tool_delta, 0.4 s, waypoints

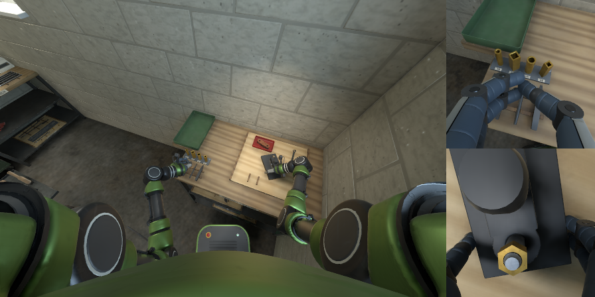R 350 933 397, -1 96 26, 100 -1 7, 104, tips 0 -61 145, 12 59 147, -12 61 147. L -218 779 400, 13 67 73, 98 0 -17, 0, tips 0 5 145, 12 -4 146, -12 -5 146. Base. Head 0 58. Camera 967, 0 85 53, 100 0 0

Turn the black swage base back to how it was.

R510474501490500543485t500536500i500474500m500469501 L500500500500500500501t500499499i500501500m500502499 B500500500
